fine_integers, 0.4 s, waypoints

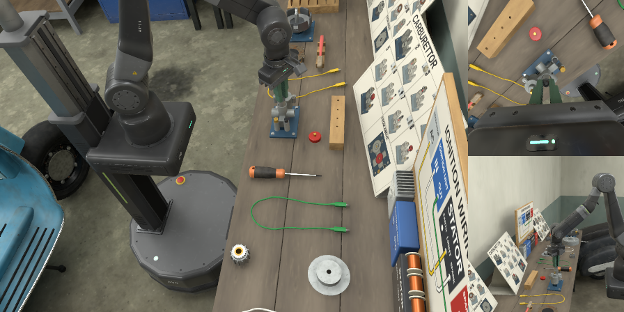R 484 71 957, 0 0 -100, -60 -80 0, 12. Base. Camera 635 -717 1732, -25 57 -78, 97 18 -18
48361,7089,95660,29790,-9879,25,1216,0,0,0

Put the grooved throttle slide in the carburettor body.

48308,7147,94687,29793,-9881,30,2,1,14,0
